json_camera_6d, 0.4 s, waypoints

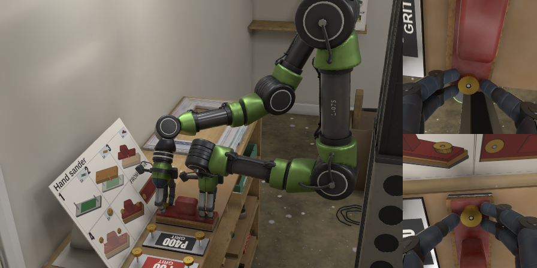R -110 215 1491, 3 89 46, 24 -46 86, 26, tips 0 -22 145, 12 22 147, -12 21 146. L 25 227 1455, 3 89 45, 25 -44 86, 26, tips 0 21 145, 12 -21 147, -12 -21 146. Base. Camera 1781, -3 -89 -45
{"right": {"position": [-0.110, 0.215, 1.491], "rotation": [-0.970, -0.084, 0.230, 0.242, -0.455, 0.857], "gripper": 0.026, "thumb": [0.000, -0.022, 0.145], "index": [0.012, 0.022, 0.147], "middle": [-0.012, 0.021, 0.146]}, "left": {"position": [0.025, 0.227, 1.455], "rotation": [-0.969, -0.082, 0.233, 0.245, -0.439, 0.864], "gripper": 0.026, "thumb": [0.000, 0.021, 0.145], "index": [0.012, -0.021, 0.147], "middle": [-0.012, -0.021, 0.146]}, "base": [0.000, 0.000, 0.000]}

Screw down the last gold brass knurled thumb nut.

{"right": {"position": [-0.110, 0.214, 1.489], "rotation": [-0.883, 0.237, -0.405, -0.468, -0.382, 0.797], "gripper": 0.017, "thumb": [0.000, -0.017, 0.145], "index": [0.012, 0.019, 0.146], "middle": [-0.012, 0.015, 0.147]}, "left": {"position": [0.024, 0.226, 1.456], "rotation": [-0.885, 0.233, -0.404, -0.466, -0.389, 0.795], "gripper": 0.017, "thumb": [0.000, 0.017, 0.145], "index": [0.012, -0.016, 0.146], "middle": [-0.012, -0.016, 0.147]}, "base": [0.000, 0.000, 0.000]}
